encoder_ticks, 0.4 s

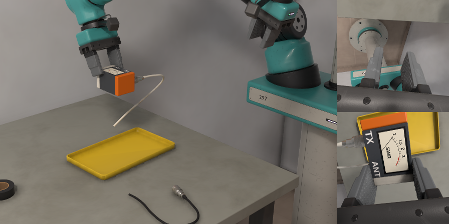R joints -5 49 59 5 72 -89, 766 -199 214, -1 42 -91, 100 4 1, 54. L joints -18 23 94 -1 63 18, 588 144 333, 0 -33 -94, 0 -94 33, 30. Camera 1566 897 659, -63 -68 -39, -74 68 1
1990,2611,2720,2104,2863,1035,54,1847,2314,3113,2037,2765,2253,30

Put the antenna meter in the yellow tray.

2008,2675,2718,2107,2801,1009,45,1846,2314,3113,2037,2765,2254,30
